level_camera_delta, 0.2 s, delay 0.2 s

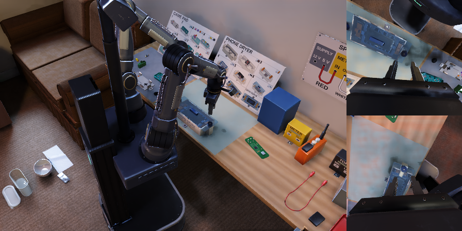R 188 1053 1084, 0 100 0, -38 0 -93, 36. L 30 1053 1268, 0 100 0, -88 0 48, 36. Base. Camera 2010, 0 71 70, 100 0 0

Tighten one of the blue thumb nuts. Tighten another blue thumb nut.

done
